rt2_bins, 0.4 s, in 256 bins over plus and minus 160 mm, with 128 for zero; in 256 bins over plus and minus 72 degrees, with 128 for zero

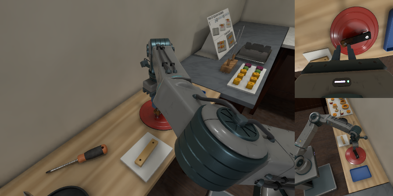R 579 -23 90, 0 1 -100, -26 -96 -1, 21. Base. Camera 340 392 507, 44 -64 -63, -83 -55 -2

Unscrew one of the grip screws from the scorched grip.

0 128 127 121 128 128 127 206 128 128 128
